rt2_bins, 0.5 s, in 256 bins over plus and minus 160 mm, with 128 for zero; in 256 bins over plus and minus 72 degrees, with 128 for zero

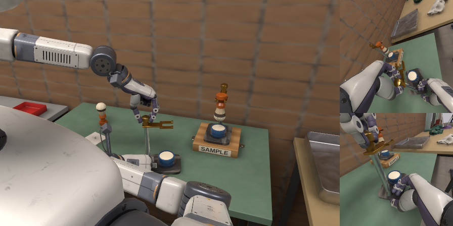R 525 159 31, 65 32 -69, 46 -89 1, 14, tips 15 32 125, 24 61 125, 6 61 126, -10 40 66, -21 39 59. L 559 162 194, 0 0 -100, -73 68 0, 17, tips 18 -30 124, 26 -62 125, 5 -60 125, -10 -42 56, -22 -42 51. Base. Camera -16 -255 584, 77 44 -47, 49 -87 -1

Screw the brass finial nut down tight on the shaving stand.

0 128 128 140 127 125 128 205 128 128 128 128 128 128 128 128 128 128 128 128 128 128 128 129 129 128 128 127 126 251 127 128 128 128 128 128 128 128 128 128 128 128 128 128 128 128 128 128
